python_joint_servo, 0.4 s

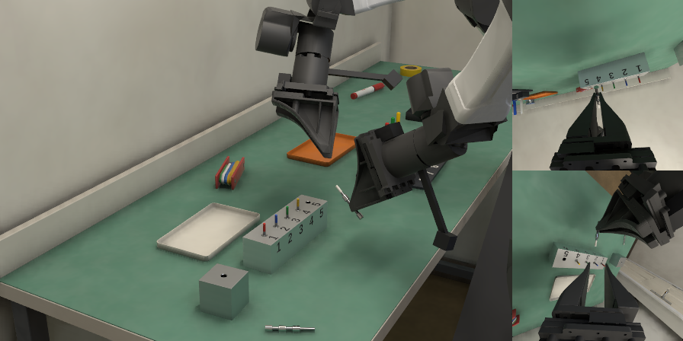R joints 28 41 62 64 56 19, 412 4 956, -8 58 -81, -19 79 59, 26. L joints 54 4 139 -13 122 16, 349 43 887, 81 -21 -54, 32 94 12, 7. Camera 87 997 1354, 38 -84 -39, -91 -41 -1
right.servo_j([0.480, 0.708, 1.075, 1.120, 0.983, 0.338])
right.gripper.move(0.026)
left.servo_j([0.939, 0.069, 2.430, -0.231, 2.136, 0.272])
left.gripper.move(0.007)

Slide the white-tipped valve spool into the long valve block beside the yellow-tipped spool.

right.servo_j([0.508, 0.707, 1.129, 1.071, 0.974, 0.371])
left.servo_j([0.950, 0.066, 2.444, -0.311, 2.189, 0.244])
left.gripper.move(0.003)
